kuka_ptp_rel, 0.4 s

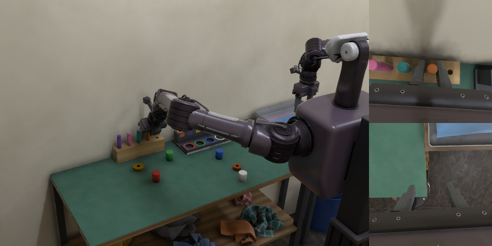R joints 135 45 -128 107 -78 27 137, 469 -249 192, 0 0 -100, 12 -99 0, 60. L joints 103 48 -121 71 -41 -2 120, 713 369 84, 57 3 -82, 5 -100 0, 21. Torso joints 664. Base. Camera -765 1017 1038, 76 -43 -49, -47 -88 4

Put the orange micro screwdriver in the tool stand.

L: PTP_REL {A1 0.39, A2 0.20, A3 0.14, A4 0.26, A5 -0.44, A6 0.02, A7 -0.04}
L: GRIP(0.0)
